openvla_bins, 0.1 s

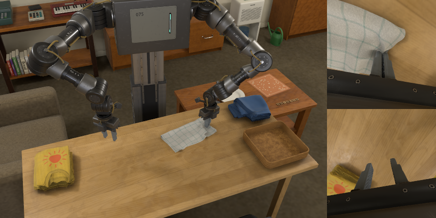R -246 126 1495, 5 72 69, 90 26 -34, 40. L 247 89 1833, -4 78 62, 81 -34 48, 2. Base. Camera 2037, 0 -77 -64

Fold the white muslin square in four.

128 128 128 128 128 128 93 130 127 129 128 128 128 11 128 128 128
